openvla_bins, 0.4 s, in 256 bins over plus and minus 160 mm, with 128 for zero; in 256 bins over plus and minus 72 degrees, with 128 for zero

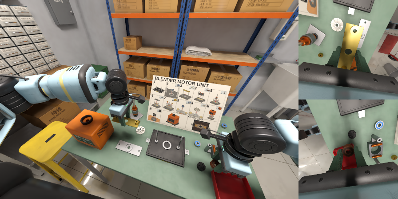R 250 237 368, 0 77 64, 31 -61 73, 31. L -114 98 481, 0 77 64, -30 61 -74, 40. Base. Head 12 40. Camera 1345, 0 -77 -64

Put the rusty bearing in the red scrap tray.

175 175 120 128 127 129 0 128 128 128 128 128 128 0 128 128 128 128 128
